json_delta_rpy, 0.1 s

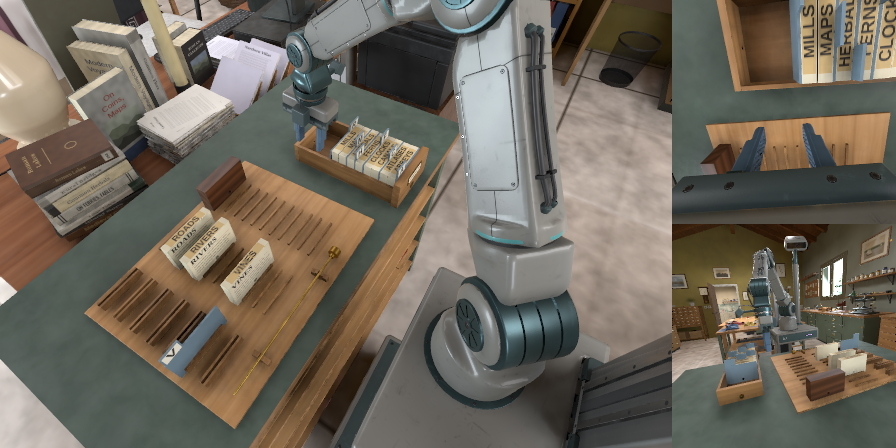R 547 -255 142, 10 -1 -100, -99 3 -10, 44. Base. Camera 156 260 697, 32 -50 -81, -86 -52 -2

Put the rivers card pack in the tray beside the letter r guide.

{"arm": {"position": {"x": 4.6, "y": 22.6, "z": -0.5}, "rotation": {"roll": 0.0, "pitch": 0.4, "yaw": 0.3}}}
